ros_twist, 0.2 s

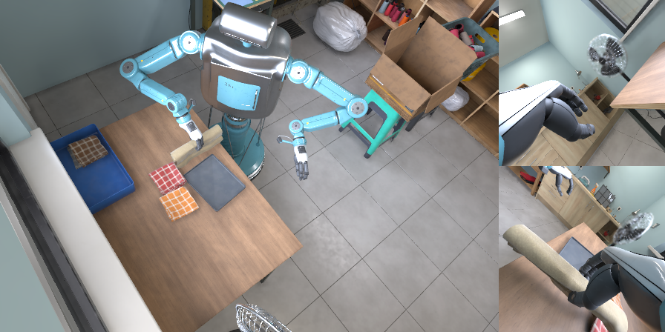R 401 -121 99, 6 8 -99, 61 79 10, 27, tips 15 22 124, 21 64 125, 4 64 126. L 426 379 114, 59 26 -77, -70 -31 -64, 28, tips 15 -25 125, 21 -68 125, 4 -68 125. Base. Camera 1244 135 1505, -50 0 -87, -23 97 13

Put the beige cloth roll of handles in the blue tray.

right_twist: {linear: {x: 0.000, y: 0.000, z: 0.000}, angular: {x: 0.00, y: 0.00, z: 0.00}}
right_gripper: {position: 0.012}
right_thumb: {thumb_x: 0.000, thumb_y: 0.000, thumb_z: 0.000}
right_index: {index_x: 0.000, index_y: 0.000, index_z: 0.000}
right_middle: {middle_x: 0.000, middle_y: 0.000, middle_z: 0.000}
left_twist: {linear: {x: 0.000, y: 0.000, z: 0.000}, angular: {x: 0.00, y: 0.00, z: 0.00}}
left_gripper: {position: 0.028}
left_thumb: {thumb_x: 0.000, thumb_y: 0.000, thumb_z: 0.000}
left_index: {index_x: 0.000, index_y: 0.000, index_z: 0.000}
left_middle: {middle_x: 0.000, middle_y: 0.000, middle_z: 0.000}
cmd_vel: {linear: {x: 0.000, y: 0.000}, angular: {z: 0.00}}
